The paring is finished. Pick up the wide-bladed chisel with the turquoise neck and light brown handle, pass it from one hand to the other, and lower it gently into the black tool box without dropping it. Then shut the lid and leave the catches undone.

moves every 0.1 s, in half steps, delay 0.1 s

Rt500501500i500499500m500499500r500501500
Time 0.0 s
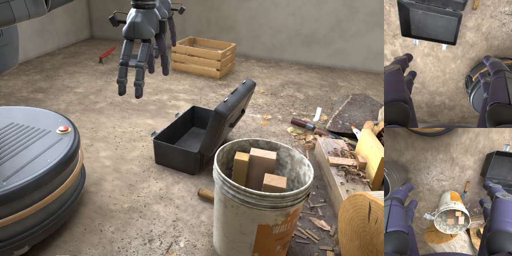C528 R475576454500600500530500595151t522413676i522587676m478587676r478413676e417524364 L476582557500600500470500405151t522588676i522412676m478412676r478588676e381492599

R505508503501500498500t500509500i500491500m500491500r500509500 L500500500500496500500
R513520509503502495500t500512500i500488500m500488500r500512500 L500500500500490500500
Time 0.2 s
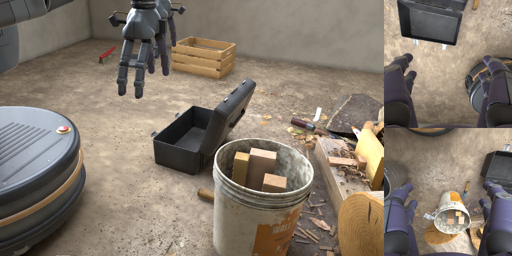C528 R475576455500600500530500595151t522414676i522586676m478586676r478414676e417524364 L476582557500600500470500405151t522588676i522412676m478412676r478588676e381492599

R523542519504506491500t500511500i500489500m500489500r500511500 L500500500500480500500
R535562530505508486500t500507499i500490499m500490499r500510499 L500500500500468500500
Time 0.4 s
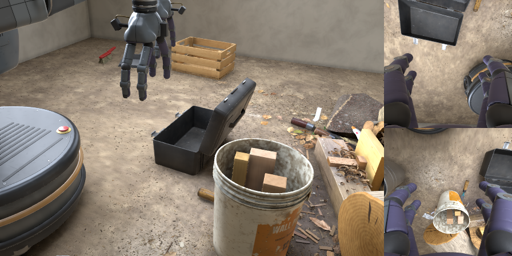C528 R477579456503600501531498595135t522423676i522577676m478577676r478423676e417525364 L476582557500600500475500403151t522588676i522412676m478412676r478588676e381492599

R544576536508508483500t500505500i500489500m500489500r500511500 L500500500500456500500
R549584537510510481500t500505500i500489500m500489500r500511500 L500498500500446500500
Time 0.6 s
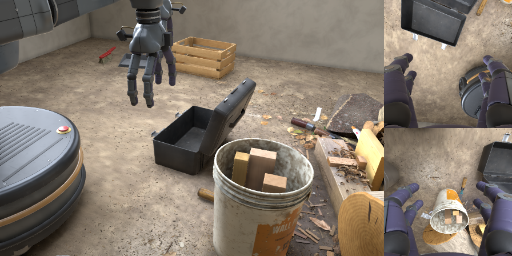C528 R481587460508600503534495594124t522428676i522570676m478570676r478430676e418528365 L476582557500600500489500401151t522588676i522412676m478412676r478588676e381491598

R549588539509510479500t500507500i500488500m500488500r500512500e506538515 L500498500500436500500
R549588539509510479500t500508500i500489500m500489500r500511500e507538519 L500500500500426500500
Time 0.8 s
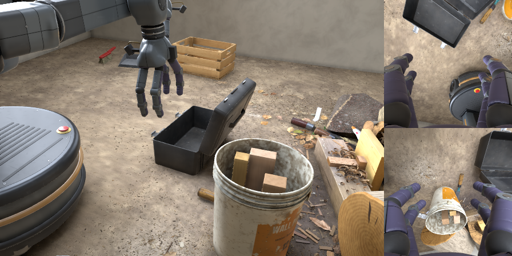C528 R487596464514599506537489592114t522431676i522564676m478564676r478436676e419533367 L476582557500600500512500401151t522588676i522412676m478412676r478588676e381490598

R549588539509510479500t500508500i500489500m500489500r500511500e505542519 L500500500500420500500
R547592537511512479500t500508500i500488500m500488500r500512500e504552522 L500500498500416500500
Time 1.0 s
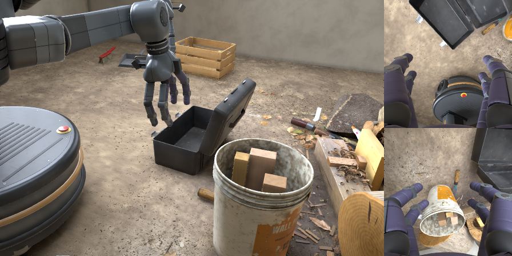C528 R492606468522597508539484590101t522436676i522557676m478557676r478443676e420537370 L476582557500600500540500408151t522588676i522412676m478412676r478588676e381487596

R544592536510510477500t500509500i500488500m500488500r500512500e502552522 L500498500500414500500
R543594532509510477500t500509500i500488500m500488500r500512500e500552525 L500500500500414500500
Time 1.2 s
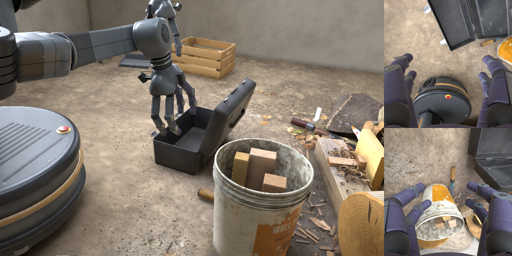C528 R498616472529595511542477588089t522441676i522549676m478549676r478451676e421542373 L476582557500600500567500426151t522588676i522412676m478412676r478588676e382484595

R540596533509510479500t500509500i500495500m500495500r500505500e499556529 L500500500500416500500
R537598532511510479500t500510500i500495500m500495500r500505500e495562530 L500500500500418500500
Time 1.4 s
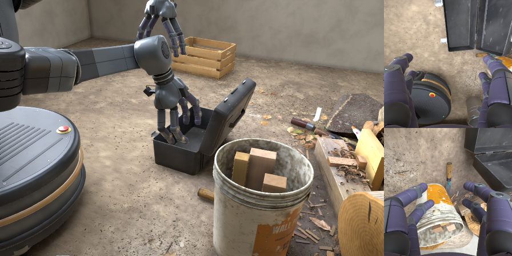C528 R503626476537592512543472586076t522447676i522543676m478543676r478457676e421548377 L476582557500600500588500452151t522588676i522412676m478412676r478588676e382481592

R534600528509510479500t500512500i500496500m500496500r500504500e492564533 L498500499500426500500
R531602525508510482500t500501500i500498500m500498500r500502500e490564540 L500498498500434500500e500488492
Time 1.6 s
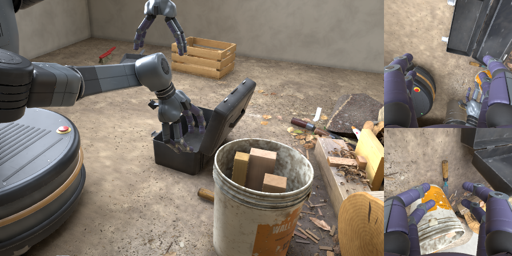C528 R507637480543589514544466583068t522454676i522541676m478541676r478459676e421554380 L476582557500600500598500480151t522588676i522412676m478412676r478588676e382478590

R529600524507506486500t500509499i500483497m500483497r500517497e489558544 L500498500500442500500e499502502
R526596520t500505500i500498500m500498500r500502500e490550548 L500500502500452500500
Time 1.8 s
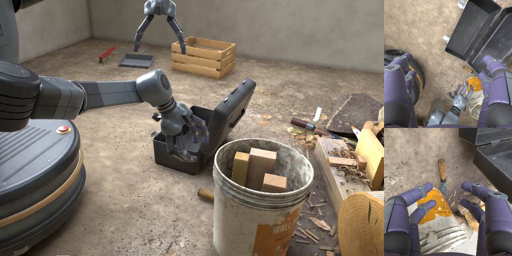C528 R510648482549586514545462581063t522456676i522539676m478539676r478461676e420561385 L476582557500600500600500505151t522588676i522412676m478412676r478588676e383476589

R520578513503500495500t500510499i500489498m500489498r500511498e493540543 L500500500500466500500
R513554509t500501500i500507501m500507501r500493501 L500500500500480500500
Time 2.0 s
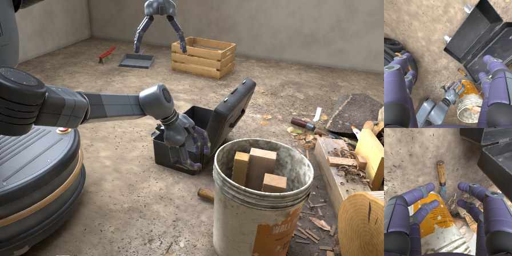C528 R513658484550585515545460580051t522463676i522532675m478532675r478468675e420566391 L476582557500600500598500521151t522588676i522412676m478412676r478588676e383476589

R507530504 L500500500500490500500
R502512501i500507501m500507501r500493501 L500500500500496500500
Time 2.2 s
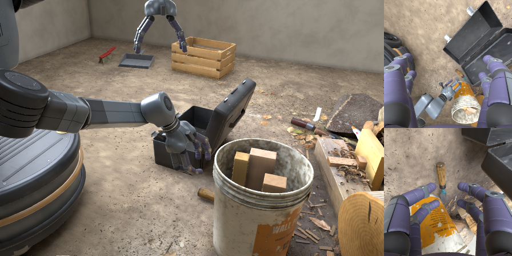C528 R514663485551585515544459580049t522464675i522533675m478533675r478467675e419569394 L476582557500600500596500527151t522588676i522412676m478412676r478588676e383475588

hold
hold
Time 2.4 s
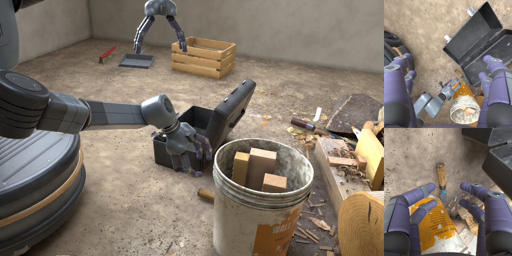C528 R514664485551585515544459580055t522463676i522537676m478537676r478463676e418570395 L476582557500600500596500528151t522588676i522412676m478412676r478588676e383475588

hold
R500504500 L498504500
R500518500e500516502 L498518500e498520500
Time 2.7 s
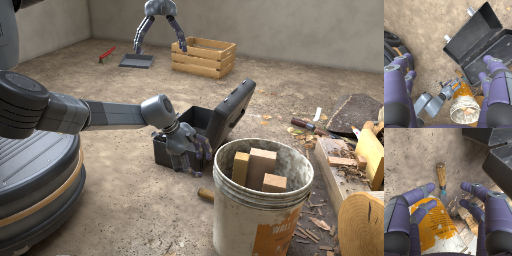C528 R514664485551585515544459580055t522463676i522537676m478537676r478463676e418570395 L476582557500600500596500528151t522588676i522412676m478412676r478588676e383475588

R500534500e500534502 L500536498e498538500
R500548500e500546502 L500548498e500546502
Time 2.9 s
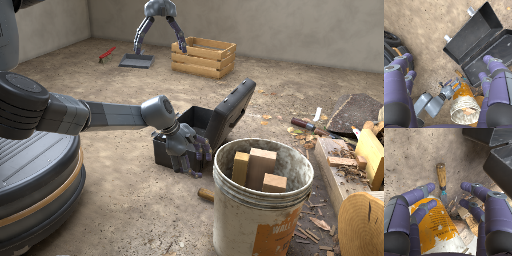C528 R515665485551584515544459580055t522463676i522537676m478537676r478463676e418572395 L476584557500600500596500528151t522588676i522412676m478412676r478588676e383476588

R500548500e499546504 L500548500e502544501
R500546500e499544504 L500546500e502542501
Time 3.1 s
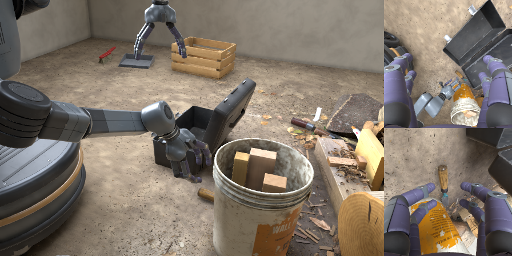C528 R515671485551585515544459580055t522463676i522537676m478537676r478463676e418577396 L476589557500600500596500528151t522588676i522412676m478412676r478588676e383481588

R500540500e500540502 L500540500e500540500
R500532500e502536500 L500534500e498538499
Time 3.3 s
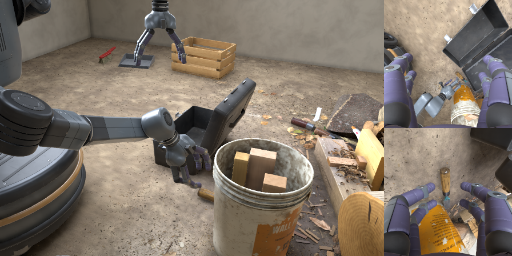C528 R515676485551585515544459580055t522463676i522537676m478537676r478463676e418582396 L475594557500600500596500528151t522588676i522412676m478412676r478588676e383486588

R500522500e503530495 L500522500e493534498
hold
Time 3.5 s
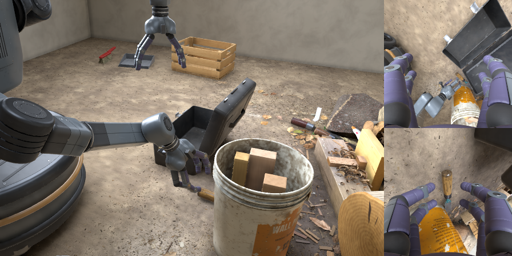C528 R514680485551585515544459580055t522463676i522537676m478537676r478463676e418586396 L475598557500600500596500528151t522588676i522412676m478412676r478588676e383490588

hold
hold
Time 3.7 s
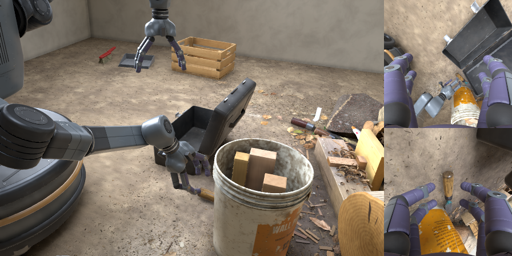C528 R514681485551585515544459580055t522463676i522537676m478537676r478463676e419588395 L475600557500600500596500528151t522588676i522412676m478412676r478588676e382493588

hold
hold
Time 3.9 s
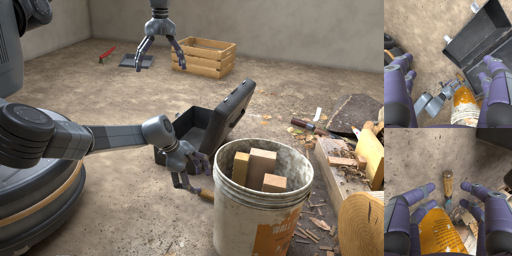C528 R515681485551584515544459580055t522463676i522537676m478537676r478463676e419588395 L476599557500600500596500528151t522588676i522412676m478412676r478588676e383492588

R508510500
R515522502
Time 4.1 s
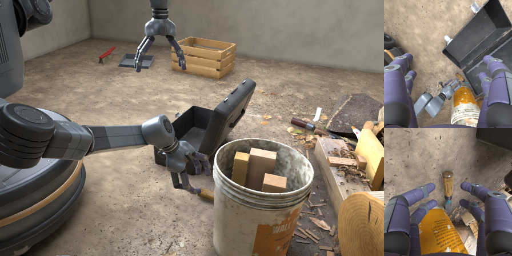C528 R515681485551584515544459580055t522463676i522537676m478537676r478463676e419588395 L476599557500600500596500528151t522588676i522412676m478412676r478588676e383492588

R524536506
R533544508
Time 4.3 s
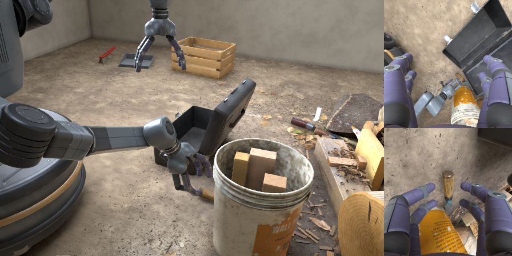C528 R516683486551585515544459580055t522463676i522537676m478537676r478463676e418589398 L476599557500600500596500528151t522588676i522412676m478412676r478588676e383492588

R531544508
R525538508t500504500i500496500m500496500r500504500
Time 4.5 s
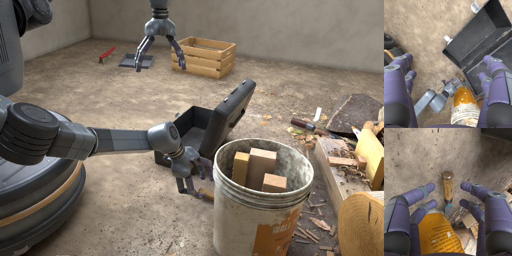C528 R520688487551585515544459580055t522463676i522537676m478537676r478463676e418591404 L476599557500600500596500528151t522588676i522412676m478412676r478588676e383492588

R520530507i500494499m500494499r500506499
R516520504t500513497i500481495m500481495r500519495
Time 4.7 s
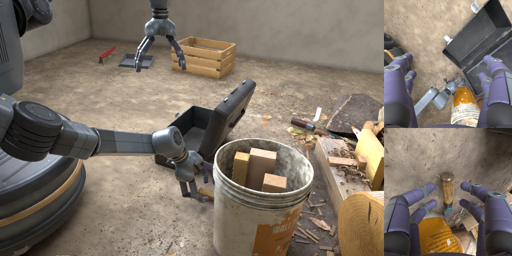C528 R523693487551585515544459580054t522464676i522537676m478537676r478464676e417593410 L476599557500600500596500528151t522588676i522412676m478412676r478588676e383492588

R507510502t500505500i500495500m500495500r500505500
R502504500t500510501i500491502m500491502r500509502
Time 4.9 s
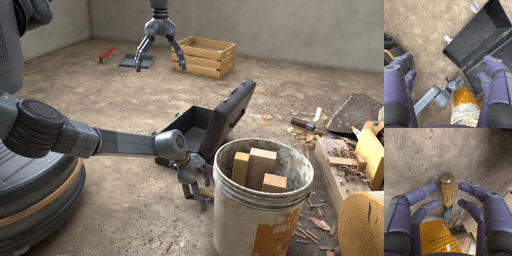C528 R524695488551585515544459580041t522469675i522529674m478529674r478471674e416594414 L476599557500600500596500528151t522588676i522412676m478412676r478588676e383492588

R500504500t500501501i500499501m500499501r500501501
R500504500t500514495i500478492m500478492r500522492
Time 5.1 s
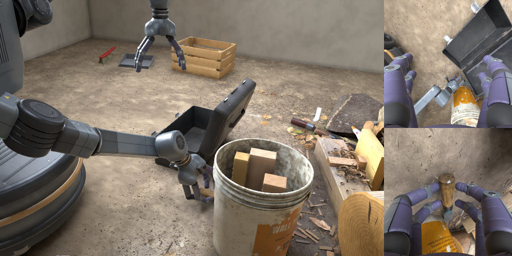C528 R525696488551585515544459580033t522474675i522526675m478526675r478474675e416594415 L476599557500600500596500528151t522588676i522412676m478412676r478588676e383492588

R500504500t500525488i500463481m500464481r500536481
R500504500t500529486i500458477m500462479r500538479
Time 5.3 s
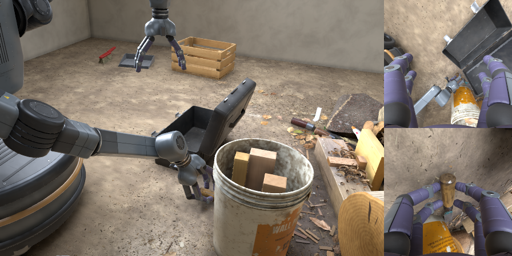C528 R525696488551585515544459580028t522476675i522523675m478519673r478481673e416594415 L475599557500600500596500528151t522588676i522412676m478412676r478588676e383492588

R500504500m500477487r500524486
R500506500t500531486i500456477m500474486r500527486
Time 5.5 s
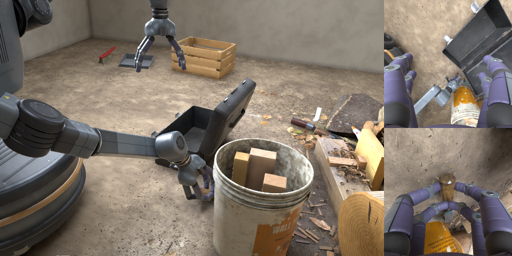C528 R525696488551584515544459580025t522478674i522522674m478506668r478493668e415594416 L475599557500600500596500528151t522588676i522412676m478412676r478588676e383492588

hold
Rr500527485
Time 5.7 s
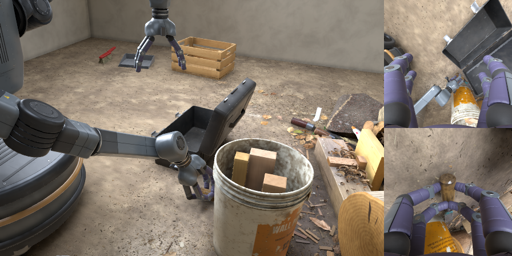C528 R525696488551584515544459580025t522478674i522522674m478506668r478493669e415594416 L475599557500600500596500528151t522588676i522412676m478412676r478588676e383492588

hold
Rt500527487i500457478m500475486r500524485
Rt500526488i500459479m500477487r500523487
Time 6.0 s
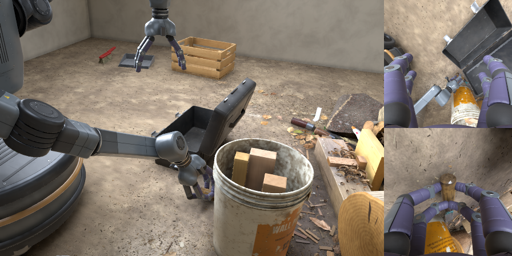C528 R525696488552584516544458580025t522479674i522523674m478506669r478494669e415594416 L475599557500600500596500528151t522588676i522412676m478412676r478588676e383492588

Ri500460480m500478488r500522487
R496506499t500525489i500461481m500479489r500521488
R490504502
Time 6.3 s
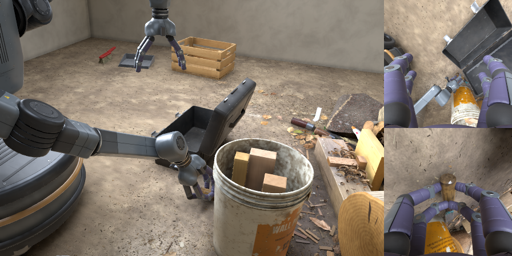C528 R525696488552584516544458580025t522479674i522523674m478507669r478494670e415594416 L475599557500600500596500528151t522588676i522412676m478412676r478588676e383492588

R481502507t500524489
R469502516
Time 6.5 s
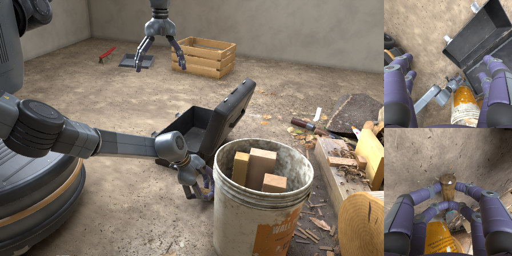C528 R524696488552584515544459580025t522479674i522523674m478507669r478494670e415594415 L475599557500600500596500528151t522588676i522412676m478412676r478588676e383492588

R457502524t501523490i500462482m500480489r500520489e503502481
R451502527e501500479
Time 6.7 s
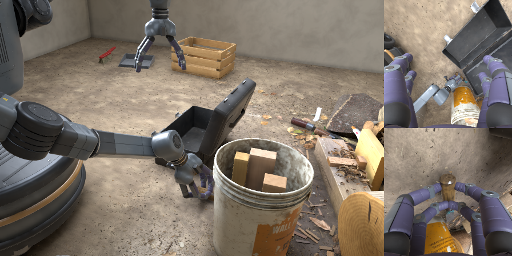C528 R521696490551584515544459580024t521479674i522522674m478507669r478494670e415595413 L476599557500600500596500528151t522588676i522412676m478412676r478588676e383492588

R449504528
R447504528
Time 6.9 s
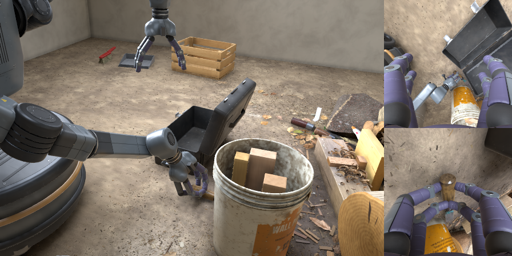C528 R516696493552584515544459580024t522479674i522522674m478507669r478494670e416595411 L475599557500600500596500528151t522588676i522412676m478412676r478588676e383492588

R448504530i500463482m500481490r500519489
R448504530i500463483r500519490
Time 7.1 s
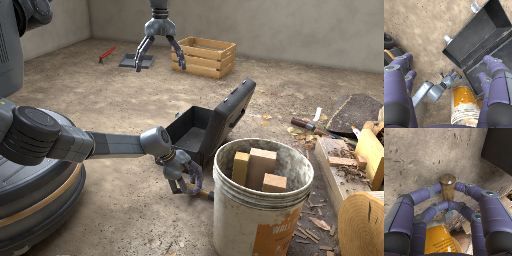C528 R510696496552584515544459580024t522479674i522522674m478507669r478494670e415596409 L475599557500600500596500528151t522588676i522412676m478412676r478588676e383492588

R447504528
R447504528r500518490e497506495
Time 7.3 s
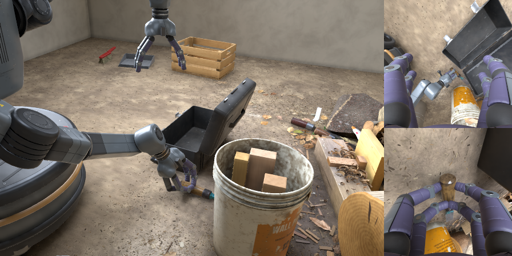C528 R505696499552584515544459580024t522479674i522522675m478507669r478494670e414597408 L475599557500600500596500528151t522588676i522412676m478412676r478588676e383492588

R446504530e498504499
R446504530t500522491i500464483m500482491
